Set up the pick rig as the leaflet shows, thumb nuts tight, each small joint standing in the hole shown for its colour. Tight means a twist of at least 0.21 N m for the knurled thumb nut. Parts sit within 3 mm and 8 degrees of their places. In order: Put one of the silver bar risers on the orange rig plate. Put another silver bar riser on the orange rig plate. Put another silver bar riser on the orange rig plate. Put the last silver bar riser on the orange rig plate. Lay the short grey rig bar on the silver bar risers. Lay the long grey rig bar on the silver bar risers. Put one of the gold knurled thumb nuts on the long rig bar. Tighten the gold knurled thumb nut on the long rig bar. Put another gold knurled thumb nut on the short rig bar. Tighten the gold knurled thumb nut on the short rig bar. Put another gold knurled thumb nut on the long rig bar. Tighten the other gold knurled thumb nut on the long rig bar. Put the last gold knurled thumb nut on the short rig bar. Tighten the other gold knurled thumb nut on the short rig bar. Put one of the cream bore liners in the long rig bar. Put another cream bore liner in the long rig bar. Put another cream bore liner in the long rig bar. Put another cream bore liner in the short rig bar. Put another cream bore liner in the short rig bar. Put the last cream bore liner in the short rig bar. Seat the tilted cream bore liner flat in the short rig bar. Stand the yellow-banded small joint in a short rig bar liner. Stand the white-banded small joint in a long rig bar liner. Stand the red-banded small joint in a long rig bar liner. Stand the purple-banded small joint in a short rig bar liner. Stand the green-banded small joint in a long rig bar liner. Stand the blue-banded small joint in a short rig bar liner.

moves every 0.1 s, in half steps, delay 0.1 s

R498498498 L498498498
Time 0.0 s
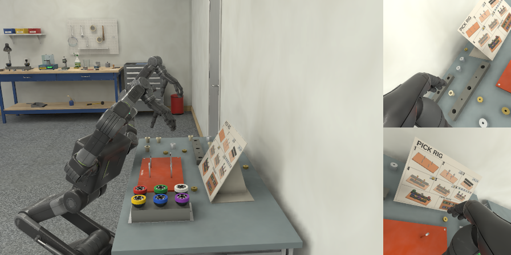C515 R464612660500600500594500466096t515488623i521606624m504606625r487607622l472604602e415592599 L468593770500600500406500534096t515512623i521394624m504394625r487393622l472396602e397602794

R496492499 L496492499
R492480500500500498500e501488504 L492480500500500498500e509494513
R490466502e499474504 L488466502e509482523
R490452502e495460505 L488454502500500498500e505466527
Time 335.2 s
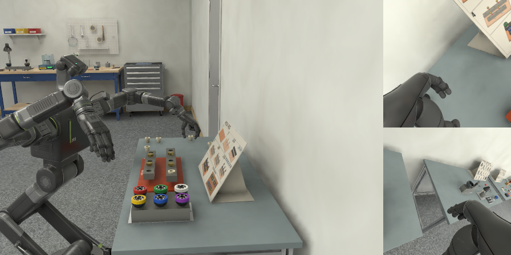C515 R424598527500600500572500430096t515488623i521606624m504606625r487607622l472604602e336584527 L497650751500600500401500515050t515486624i524421626m507421626r490460566l479461560e401598787

L504510611500492500500
L501512610500492500500
L499512610500492500500
L498512611502492500500
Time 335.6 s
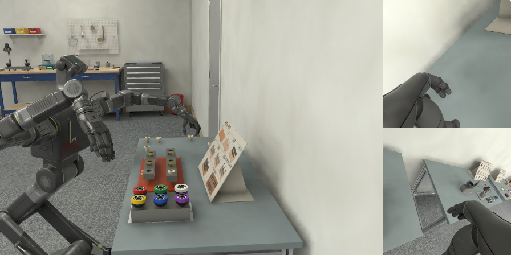C515 R424598527500600500572500430096t515488623i521606624m504606625r487607622l472604602e336584527 L497653774500600499400500509050t515486624i524421626m507421626r490460566l479461560e396601789

L498512611502494500500
L498512611502494500500
L497512609500492500500
L498510604500492500500
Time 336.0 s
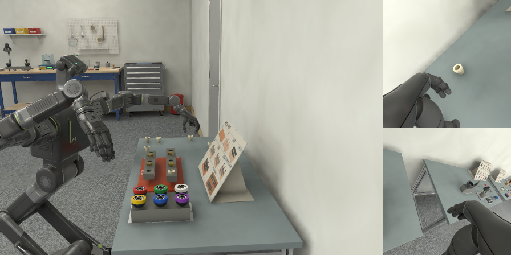C515 R424598527500600500572500430096t515488623i521606624m504606625r487607622l472604602e336584527 L497656797500600500400500504050t515486624i524421626m507421626r490460566l479461560e396601789

L498508594502492498500
L499506578
L499504555502496500500
L500502533
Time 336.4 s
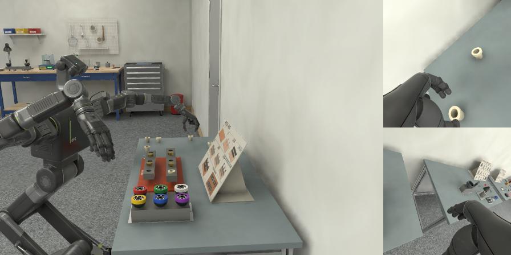C515 R424598527500600500572500430096t515488623i521606624m504606625r487607622l472604602e337584527 L497658813501600500400501501050t515486624i524421626m507421626r490460566l479461560e400601788

L499500515
hold
hold
hold
hold
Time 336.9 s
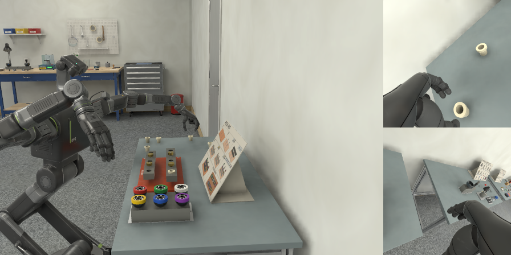C515 R424598527500600500572500430096t515488623i521606624m504606625r487607622l472604602e337584527 L497658816500600500400500500050t515486624i524421626m507421626r490460566l479461560e402601786

hold
L499498496
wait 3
L498502498
L500510498
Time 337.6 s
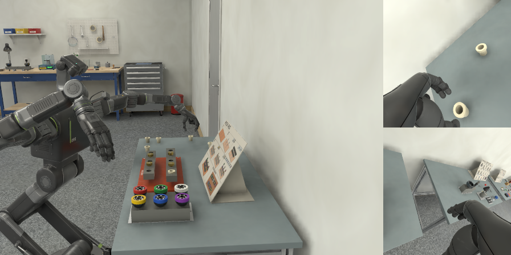C515 R424598527500600500572500430096t515488623i521606624m504606625r487607622l472604602e337584527 L497658815500600500400500500050t515486624i524421626m507421626r490460566l479461560e402601786

L500522498
L500532498
L500538498
L500536498t500497500i500503500m500503500
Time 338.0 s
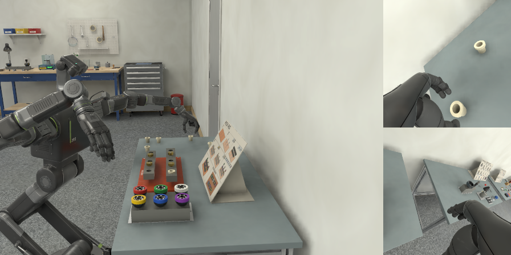C515 R424598527500600500572500430096t515488623i521606624m504606625r487607622l472604602e337584527 L497664815500600500400500500050t515486624i524421626m507421626r490460566l479461560e403603786

L500526498500500500500t500491500i500509500m500509500
L500514498t500488500i500513500m500513500
L500504498t500489500i500513500m500513500
L498500500t500490500i500507500m500506500
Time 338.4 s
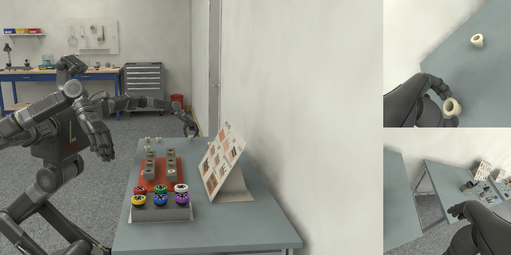C515 R424598527500600500572500430096t515488623i521606624m504606625r487607622l472604602e337584527 L497669815500600500400500500031t515477624i524431626m507431626r490460566l479461560e405604785

Lt500499499i500503499m500502499
Lt501491497i499505498m499504497r500500498l500499498
Lt502485495i499508497m499507496r500500497l501500497
Lt502482495m499507497l501499497
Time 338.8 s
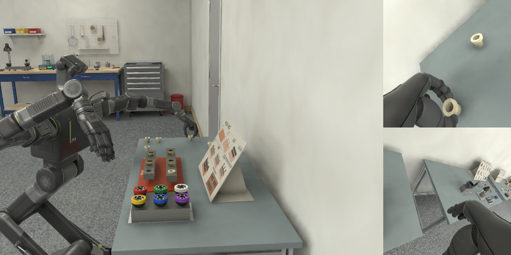C515 R424598527500600500572500430096t515488623i521606624m504606625r487607622l472604602e337584527 L497670815500600500400500500029t515477624i524434626m506433625r490460566l478461559e405604785

L500496498i499509498m500507498r500500497l501499497
L500486498t501483496r500500497
L500474498m500508498r500500497l500500498
L499454496r500500497l500500498
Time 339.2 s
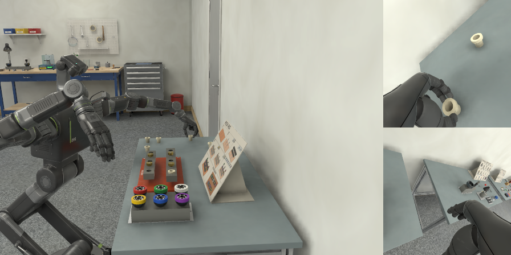C515 R424598527500600500572500430096t515488623i521606624m504606625r487607622l472604602e337584527 L497668815500600500400500500027t515475624i524434626m506433625r490460562l479460555e404603785

L500434492
L504414479r500499497l500499498
L507404464
L515412440
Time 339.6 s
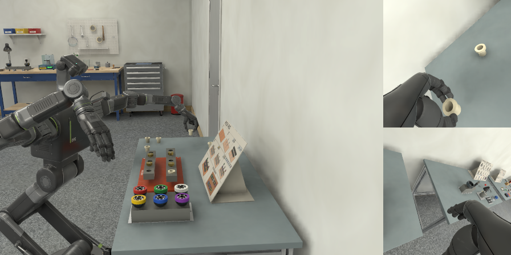C515 R424598527500600500572500430096t515488623i521606624m504606625r487607622l472604602e337584527 L497657814500600500400500500027t515475624i524434626m506434625r490459559l479460553e402601787

L522430418r499499498l500499498
L526458403
L526480393
L516492387
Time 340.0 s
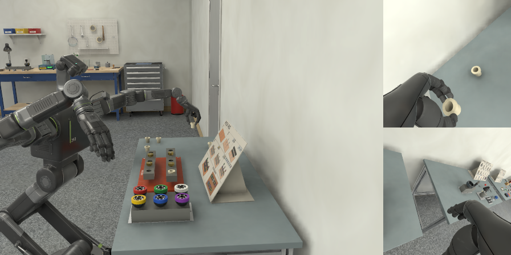C515 R424598527500600500572500430096t515488623i521606624m504606625r487607622l472604602e337584527 L502642796500600500400500500027t515475624i524434626m506434625r490458556l478458551e401599787

L504496385
L486498389e495496505
L476498389e493496505
L466498392498500500500e491500506
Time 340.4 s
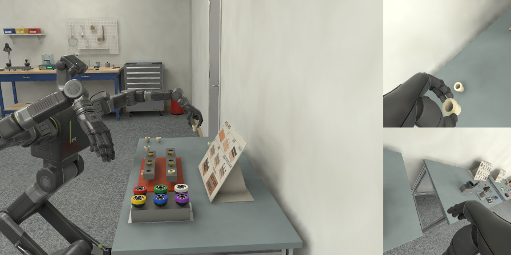C515 R424598527500600500572500430096t515488623i521606624m504606625r487607622l472604602e336584527 L503642775500600501400500500027t515475624i524434626m506434625r490458556l478458551e401598787

L459498394e493504505
L451498396e493502505
L448498400e496500503
L444498403e500498500
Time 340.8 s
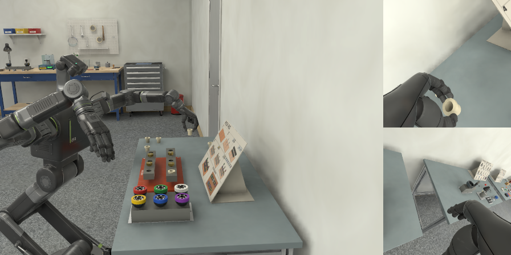C515 R424598527500600500572500430096t515488623i521606624m504606625r487607622l472604602e336584527 L494642751500600500400500500027t515475624i524434626m506434625r490458556l478458551e399599788

L440498404e505498497
L440498404e513494493
L440498406e518490490
L440498406e527484484
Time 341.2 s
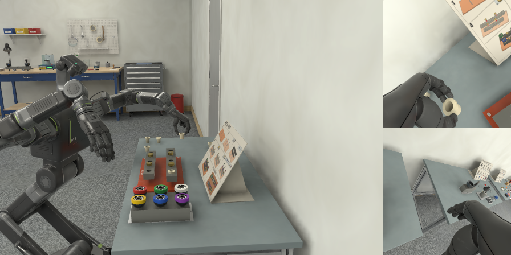C515 R424598527500600500572500430096t515488623i521606624m504606625r487607622l472604602e336584527 L481642731500600500400500500027t515475624i524434626m506434625r490458556l478458551e401598787

L441502410e533482479
L453518426i498510497r500499500e532488477
L465532446e527494480
L482534471e516498489
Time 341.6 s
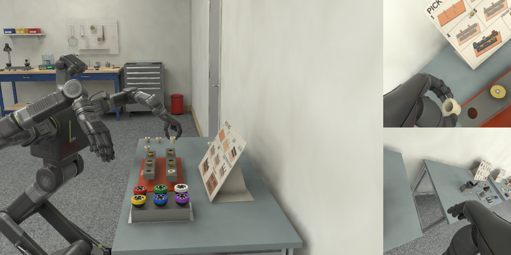C515 R424599526500600500572500430096t515488623i521606624m504606625r487607622l472604602e336584527 L471644714500600500400500500027t515475624i524434626m506434625r490458556l478458551e408595783

L494524489
L498512500
L498504502
hold
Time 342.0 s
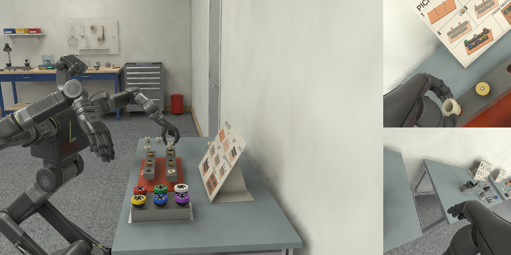C515 R424598526500600500572500430096t515488623i521606624m504606625r487607622l472604602e336584527 L469649711500600500400500500027t515476624i524434626m506434625r490457556l478458551e409595782

hold
hold
hold
L500498502
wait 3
L498502500
L498506500
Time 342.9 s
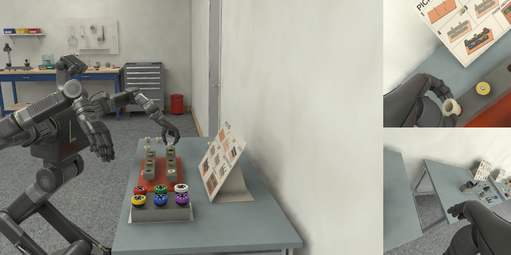C515 R424598526500600500572500430096t515488623i521606624m504606625r487607622l472604602e336584527 L470649711500600500400500500027t515476624i524434626m506434625r490457556l478458551e409595782

L500510500
L500510500
L500508500
L498508500
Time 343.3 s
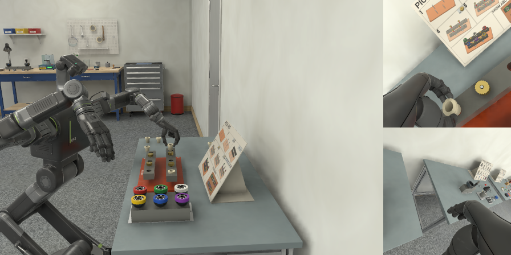C515 R424598526500600500572500430096t515488623i521606624m504606625r487607622l472604602e336584527 L470651711500600500400500500027t515476624i524434626m506434625r490457556l478458551e409596782

L498508500
L498510500
L500510502
L500508502
